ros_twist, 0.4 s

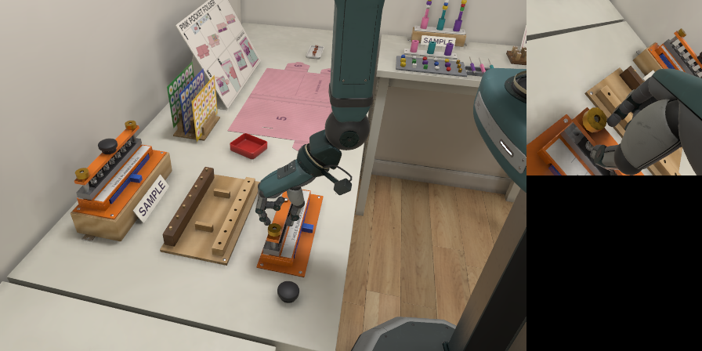R 487 26 897, 0 0 -100, 100 3 0, 16, tips 15 25 124, 15 69 125, 6 44 74. Base. Camera 469 657 1486, 6 -79 -60, -100 -8 0

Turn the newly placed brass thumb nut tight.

twist: {linear: {x: 0.041, y: 0.081, z: -0.003}, angular: {x: 0.00, y: 0.00, z: 0.17}}
gripper: {position: 0.016}
thumb: {thumb_x: 0.000, thumb_y: 0.000, thumb_z: 0.000}
index: {index_x: 0.000, index_y: 0.000, index_z: 0.000}
middle: {middle_x: 0.000, middle_y: 0.000, middle_z: 0.000}
cmd_vel: {linear: {x: 0.000, y: 0.000}, angular: {z: 0.000}}
